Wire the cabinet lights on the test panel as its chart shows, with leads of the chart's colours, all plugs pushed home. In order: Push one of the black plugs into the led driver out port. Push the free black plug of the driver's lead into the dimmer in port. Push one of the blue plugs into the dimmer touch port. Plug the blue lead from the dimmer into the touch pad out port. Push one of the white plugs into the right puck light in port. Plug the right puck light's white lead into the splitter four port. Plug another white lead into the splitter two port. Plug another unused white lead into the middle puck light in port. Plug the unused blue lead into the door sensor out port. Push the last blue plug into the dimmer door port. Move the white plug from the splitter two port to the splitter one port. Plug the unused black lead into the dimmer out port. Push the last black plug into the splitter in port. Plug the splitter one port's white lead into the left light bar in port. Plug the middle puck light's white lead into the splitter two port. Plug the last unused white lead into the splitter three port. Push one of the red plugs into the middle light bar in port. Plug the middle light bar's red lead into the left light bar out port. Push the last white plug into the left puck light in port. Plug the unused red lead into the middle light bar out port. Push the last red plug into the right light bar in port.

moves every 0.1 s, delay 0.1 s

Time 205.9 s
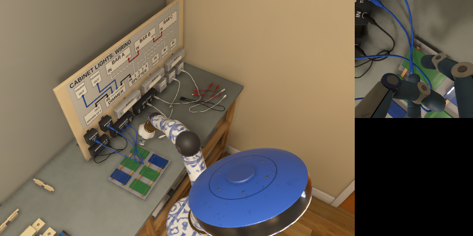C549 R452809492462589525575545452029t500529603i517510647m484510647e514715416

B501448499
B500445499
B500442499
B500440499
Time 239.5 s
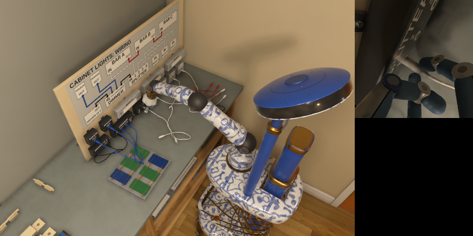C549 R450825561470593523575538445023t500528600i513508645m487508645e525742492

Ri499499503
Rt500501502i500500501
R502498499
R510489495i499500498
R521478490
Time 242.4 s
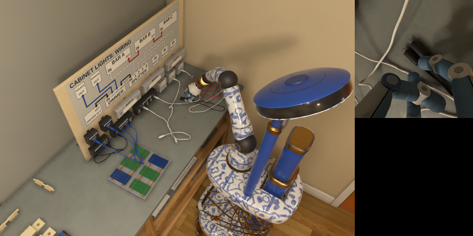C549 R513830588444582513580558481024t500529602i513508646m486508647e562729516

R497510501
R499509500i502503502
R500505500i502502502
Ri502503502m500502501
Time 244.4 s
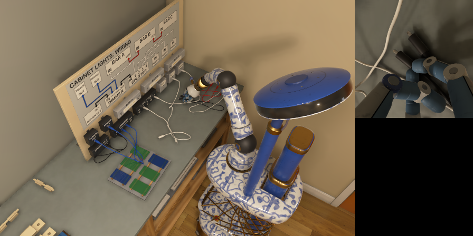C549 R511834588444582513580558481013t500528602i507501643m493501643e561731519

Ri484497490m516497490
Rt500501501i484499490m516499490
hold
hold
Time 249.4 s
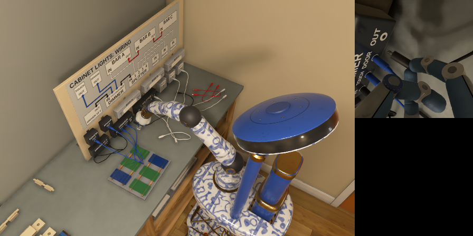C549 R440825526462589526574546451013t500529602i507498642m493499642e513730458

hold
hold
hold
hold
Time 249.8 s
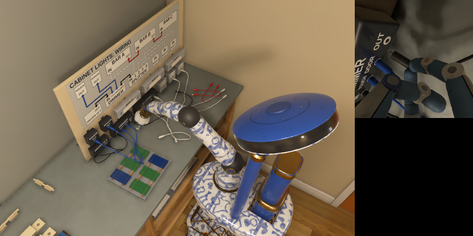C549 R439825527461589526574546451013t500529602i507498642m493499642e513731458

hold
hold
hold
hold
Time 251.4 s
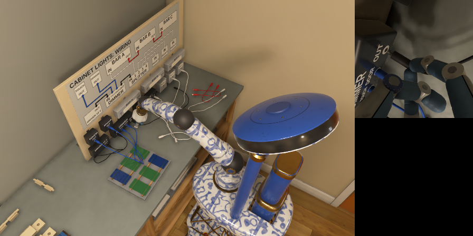C549 R438826530471593522575536444013t500529602i507498642m493499642e507738460

R494500504
hold
hold
Ri484496489m515495490
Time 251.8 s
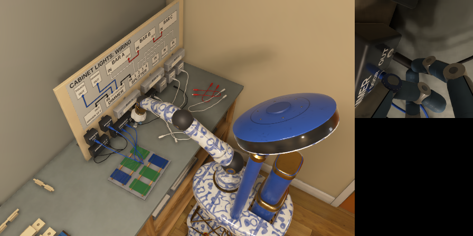C549 R436826531472593522575536444013t500529602i507501643m493502642e506739461

Rt500499498
hold
hold
hold
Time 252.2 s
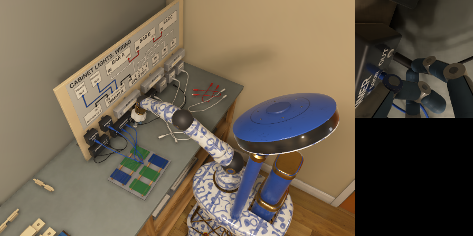C549 R436826531472593522575536444013t500528601i507501643m493502642e506739461

hold
hold
hold
R497497501
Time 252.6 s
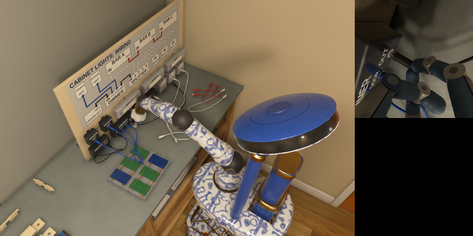C549 R436826531472593522575536444012t500528600i507501643m493502642e506739461

R496496502
R494496503
R493497505
R492498505
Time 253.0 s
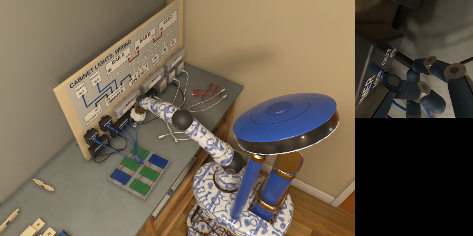C549 R435825531472594521575535444013t500528600i508503643m494504643e505740461

R491499506
R490499507500500501500
R491499506
R492499505
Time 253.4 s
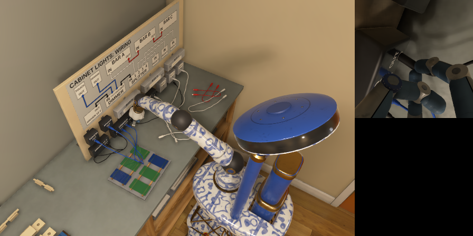C549 R433825532472594521575535444017t500528600i508507644m494508643e504742463

hold
hold
hold
hold
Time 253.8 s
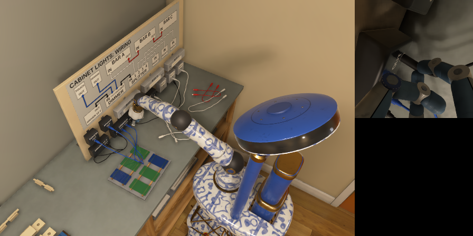C549 R433824533472594521575535444019t500528600i508509644m494510644e504743463

hold
hold
Rt500500499i508504499m492504499
hold
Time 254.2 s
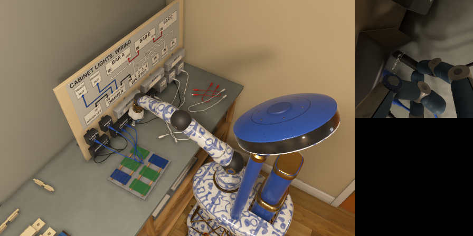C549 R433824533472594521575535444019t500528600i508509644m494510644e504743463

R496500503t500500501i508504499m492504499
Ri508503498m492504498
Ri507503500m493503501
Rt500500502i503500503m496500503
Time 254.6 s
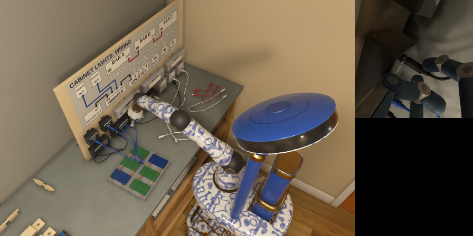C549 R432824534471593521575536444031t500528601i517513642m485514641e503743464

Ri499497503m499497503
Ri497496503m500496503
Ri498497502m500497502
Rm500498502
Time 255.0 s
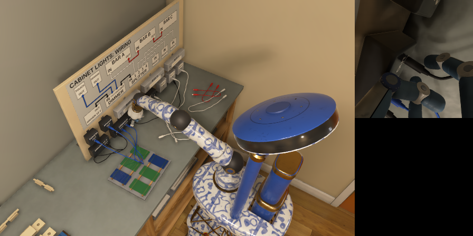C549 R432824534471593521575536444032t500528603i518512645m482512645e504743463

hold
hold
R508489495
R517478491500499500500
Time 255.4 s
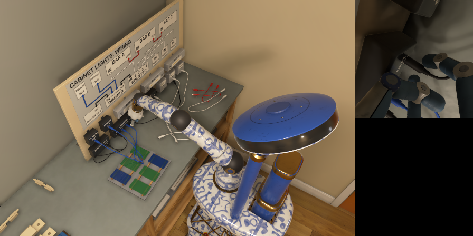C549 R433823533471593521575536444031t500528603i518511647m482511647e505741463

R523472491500496500500
R524474494499491499500
R523479499498485499500
R520484502497479500500
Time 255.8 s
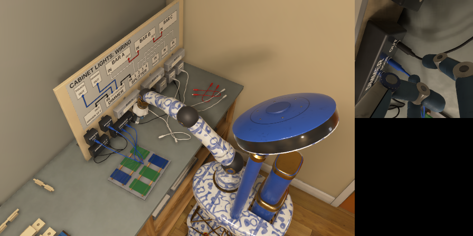C549 R442812530469594517581535454031t500528603i518511647m482511647e514731461

R518490504496474502500
R516493505496471503500
R515495507497470505500
R514498508498469506500
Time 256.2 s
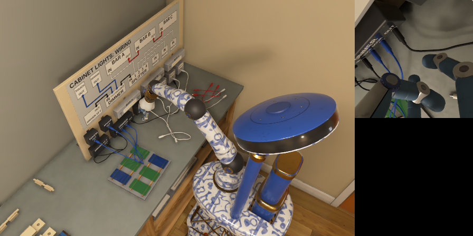C549 R449809531462592499592538488031t500528603i518511647m482511647e522729470

R513501509498470508500
R512503509499471509500
R511505510499472511500
R511508510499474511500
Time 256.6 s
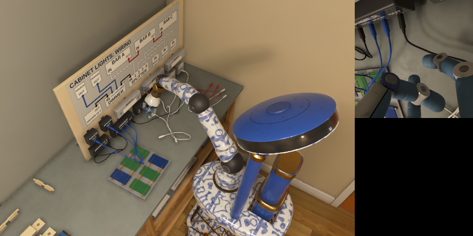C549 R454810535455587480584549526031t500528603i518511647m482511647e526733482

R511511510500479510500
R509514509500484508500
R507519508500491505500
R504526506
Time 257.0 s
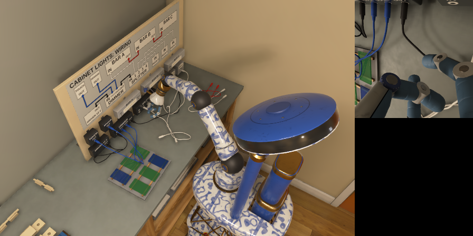C549 R458816538452582469569557545031t500528603i518511647m482511647e528740491

R498539499
R492548495500500500500
R493534495
R498512498
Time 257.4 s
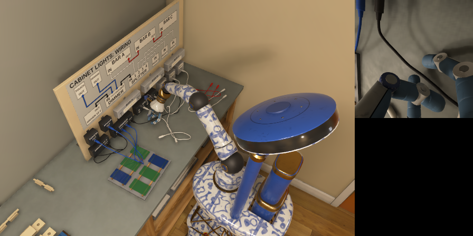C549 R456831537452582468569557545031t500528603i518511647m482511647e526745494

hold
hold
Ri492495500m508495500
Ri487492495m513492495
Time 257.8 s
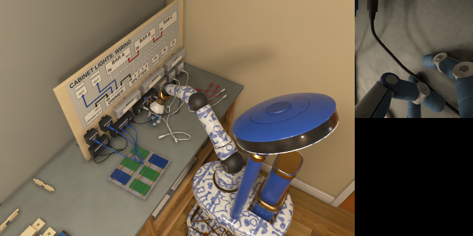C549 R456832537452582469569557545030t500528603i517510647m483510647e526746495

Ri486492494m514492494
Ri485491492m514491492
Rm510494495
hold
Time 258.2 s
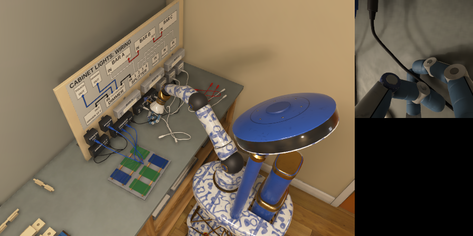C549 R456832537452582469569557545011t500528603i506501642m494501642e526746495

hold
Rt500500498
Rt500500497
Rt500500498
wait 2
R502493500t500500501
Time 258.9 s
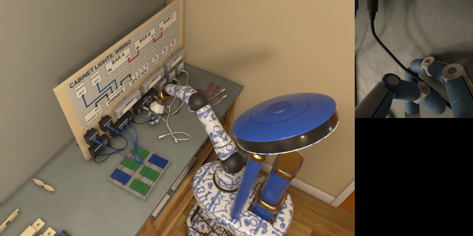C549 R456832537452582469569557545011t500528600i506500642m494500642e526746495

R505486500500501500500
R510483499500503499500t500500502
R515483498501505499500
R519485497501505498500
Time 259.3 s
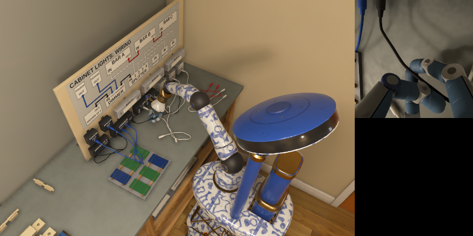C549 R460826537451583471571556542010t500528602i506500643m495500642e529740491

R522488496500505498500t500500498
R523490497500506498500
R523492497500507498500
R524493496500507498500
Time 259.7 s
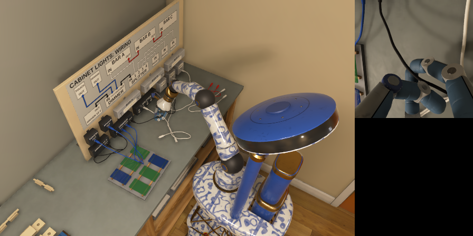C549 R468822536451584476575555537010t500528600i506500643m495500642e533733487

R524494496500506498500
R524494496500506498500t500500501
R524495497501507498500
R524496497501507498500t500500502
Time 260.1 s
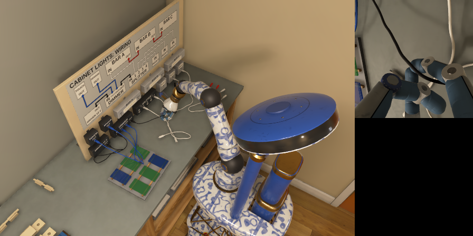C549 R480820534451585482580553528011t500528601i506500643m495500642e539725481

R525497497500506498500
R525497497500506499500
R524498497500507499500t500500498
R524498496500507499500
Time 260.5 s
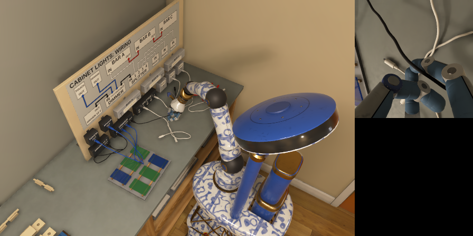C549 R490818532450586488583551520011t500528602i506500643m495500642e545721476

R524498496500507499500
R525498497500507499500
R523499496500506499500
R520500497500506499500t500500501
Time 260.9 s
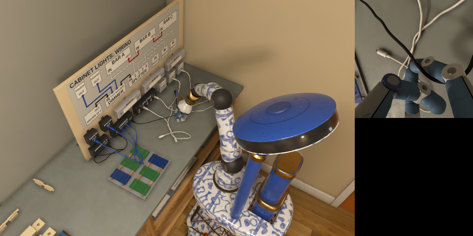C549 R499818531450586492585551512011t500528600i506500643m495500642e549718472

R517500498500505499500t500500502
R511499499
hold
hold
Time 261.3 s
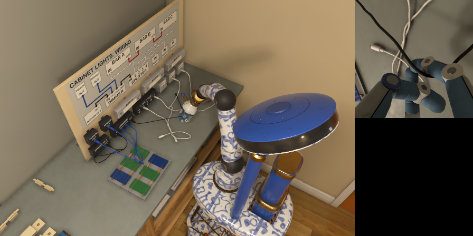C549 R505818530450586495586550508011t500528602i506499643m495500642e552716469

R500500500t500500498
R501500499
R506501496500502499500
R511503492500503498500
R515504488500503498500
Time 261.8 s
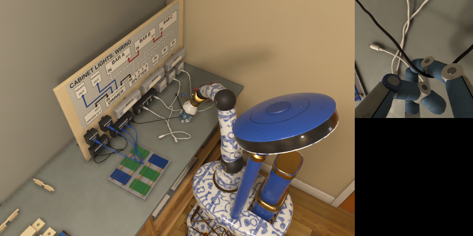C549 R507818529451587496587549507011t500528600i506499643m495500642e553715467

R517505487500504498500t500500501
R518505487500504498500t500500502
R518505487499504497500
R518505487499504497500
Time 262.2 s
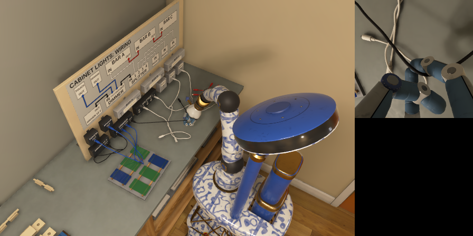C549 R513821524453588499588547502011t500528601i506499643m495499642e556713463

R518505486500504497500
R518505486500504497500t500500498
R518505487500504498500
R518505487500504498500
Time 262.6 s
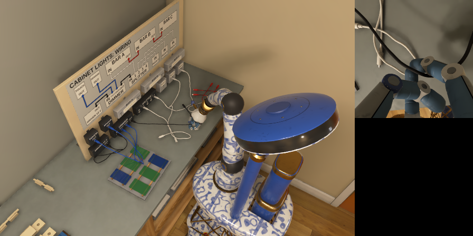C549 R521823518456590501590544496011t500528601i506499643m495499642e559711457

R518505487500504497500
R517505487500504497500
R517506487499504497500t500500501
R517505487499504498500t500500502
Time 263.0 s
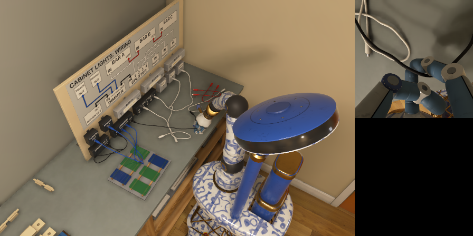C549 R528825512459591504591541491011t500528600i506499643m495499642e562710453

R517505487500504498500
R516505488500504498500
R513504490500503498500t500500501
R508502494500502498500t500500499
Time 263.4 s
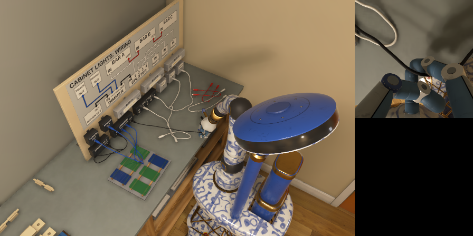C549 R535827508462592506591539486011t500528602i506499643m495499642e565709449

Rt500500498
hold
hold
hold
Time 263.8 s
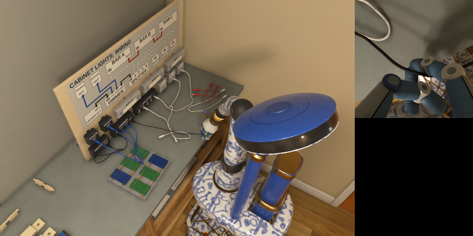C549 R537828506463593507591537484011t500528600i506499643m495499642e566709448

Rt500500501
Rt500500502
hold
hold
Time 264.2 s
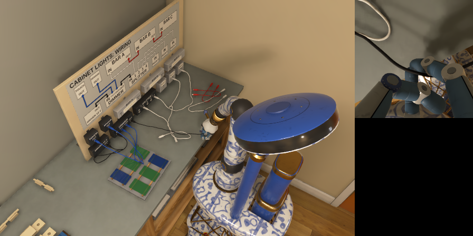C549 R537828506463593507591537484011t500528601i506499643m495499642e566709448

hold
Rt500500498
hold
hold
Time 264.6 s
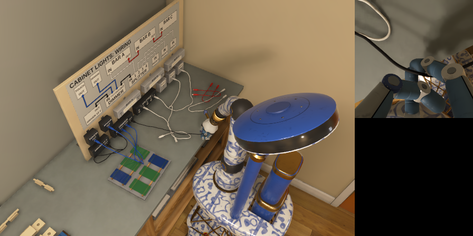C549 R537828506463593507591537484011t500528601i506499643m495499642e566709448

R499500501500496500500
R498501503499489500500
R497501505499481500500t500500501
R495502507499475500500t500500502
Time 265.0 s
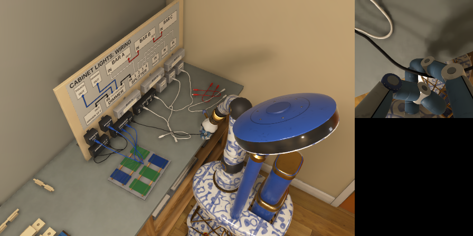C549 R536828507463593500593537498011t500528600i506499643m495499642e563710452

R494502508498471502500
R494502509498470503500
R493503510498471505500
R493503510498472506500t500500498
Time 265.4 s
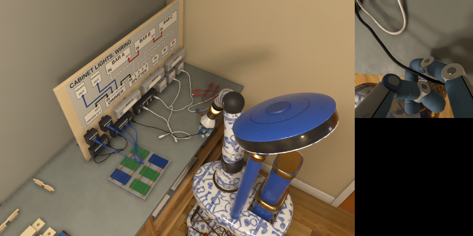C549 R533829510463591482584541536011t500528602i506499643m495499642e558713465

R492503510499476506500
R492503510499482505500
R491503510499489503500
R491503511
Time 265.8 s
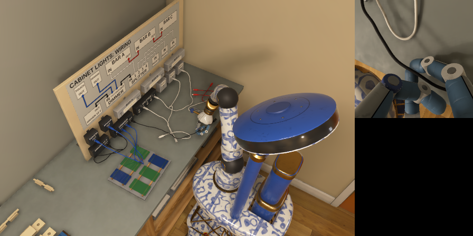C549 R530830514464588470568547556011t500528600i506499643m495499642e554718475

R493502508t500500501
R497501503t500500502
hold
hold
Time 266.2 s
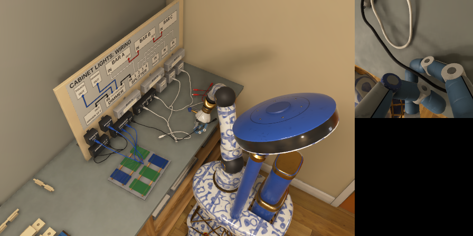C549 R528831516464588469568547557011t500528601i506499643m495499642e553719477

hold
Rt500500498i495501499m504501499
Ri509510503m490509503
hold
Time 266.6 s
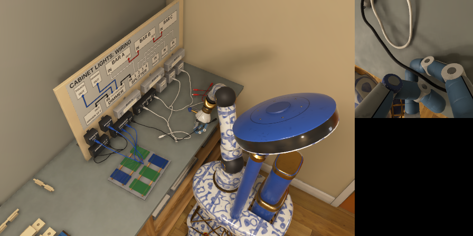C549 R528831516464588470568547557012t500528601i507501644m493501643e553719477

Ri510508503m490508503
Ri509506502m491506502
Rt500500501
Rt500500502
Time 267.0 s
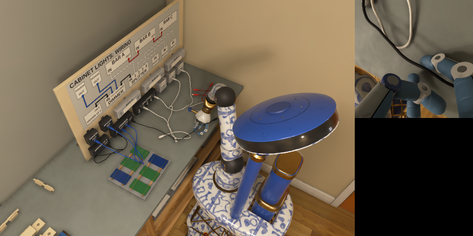C549 R528831516464588470568547557029t500528600i517510646m483509646e553719477

Rt500500502
hold
hold
Ri510505500m490506500
Ri512507501m488507501
